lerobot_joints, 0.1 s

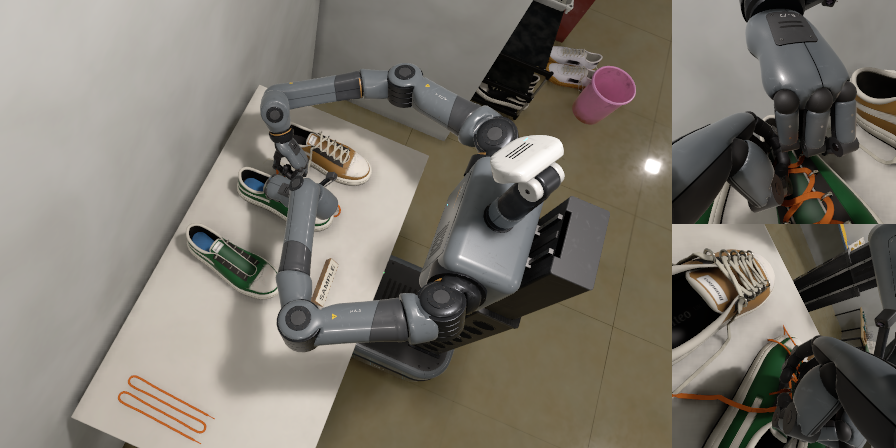R joints 65 38 -66 59 -70 93 23, 561 -62 102, 19 41 -89, -98 7 -18, 4, tips 17 32 107, 25 61 109, 6 44 75, -13 40 67. L joints 69 46 -78 105 -149 63 -92, 557 -14 84, 16 -15 -98, -98 5 -17, 0, tips 17 -40 107, 24 -50 109, 6 -45 64, -14 -43 56. Torso joints 657. Base. Camera 324 526 1452, 3 -35 -93, -92 -38 11
{"right_j1.pos": 64.6, "right_j2.pos": 38.5, "right_j3.pos": -65.5, "right_j4.pos": 58.7, "right_j5.pos": -70.1, "right_j6.pos": 92.6, "right_j7.pos": 22.9, "right_grip.pos": 4, "right_thumb_x.pos": 17.0, "right_thumb_y.pos": 31.8, "right_thumb_z.pos": 107.5, "right_index_x.pos": 25.2, "right_index_y.pos": 60.5, "right_index_z.pos": 108.7, "right_middle_x.pos": 5.6, "right_middle_y.pos": 43.8, "right_middle_z.pos": 75.2, "right_ring_x.pos": -13.1, "right_ring_y.pos": 40.1, "right_ring_z.pos": 66.6, "left_j1.pos": 69.5, "left_j2.pos": 45.7, "left_j3.pos": -77.7, "left_j4.pos": 104.9, "left_j5.pos": -149.0, "left_j6.pos": 62.6, "left_j7.pos": -91.7, "left_grip.pos": 0, "left_thumb_x.pos": 16.8, "left_thumb_y.pos": -40.1, "left_thumb_z.pos": 107.3, "left_index_x.pos": 24.2, "left_index_y.pos": -49.9, "left_index_z.pos": 108.6, "left_middle_x.pos": 5.6, "left_middle_y.pos": -44.7, "left_middle_z.pos": 63.8, "left_ring_x.pos": -13.5, "left_ring_y.pos": -42.6, "left_ring_z.pos": 56.5, "t1.pos": 657.4, "forward.pos": 0.0, "left.pos": 0.0, "turn_left.pos": 0.0}

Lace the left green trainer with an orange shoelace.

{"right_j1.pos": 64.9, "right_j2.pos": 36.4, "right_j3.pos": -66.6, "right_j4.pos": 56.0, "right_j5.pos": -70.6, "right_j6.pos": 92.3, "right_j7.pos": 22.9, "right_grip.pos": 4, "right_thumb_x.pos": 17.1, "right_thumb_y.pos": 32.3, "right_thumb_z.pos": 107.3, "right_index_x.pos": 25.3, "right_index_y.pos": 60.7, "right_index_z.pos": 108.8, "right_middle_x.pos": 5.6, "right_middle_y.pos": 44.2, "right_middle_z.pos": 75.1, "right_ring_x.pos": -13.3, "right_ring_y.pos": 40.3, "right_ring_z.pos": 66.2, "left_j1.pos": 69.5, "left_j2.pos": 45.7, "left_j3.pos": -77.7, "left_j4.pos": 104.9, "left_j5.pos": -149.0, "left_j6.pos": 62.6, "left_j7.pos": -91.8, "left_grip.pos": 0, "left_thumb_x.pos": 17.9, "left_thumb_y.pos": -44.4, "left_thumb_z.pos": 105.4, "left_index_x.pos": 24.2, "left_index_y.pos": -46.2, "left_index_z.pos": 106.6, "left_middle_x.pos": 5.6, "left_middle_y.pos": -44.8, "left_middle_z.pos": 63.8, "left_ring_x.pos": -13.4, "left_ring_y.pos": -42.6, "left_ring_z.pos": 56.4, "t1.pos": 657.4, "forward.pos": -0.1, "left.pos": 0.0, "turn_left.pos": 0.0}
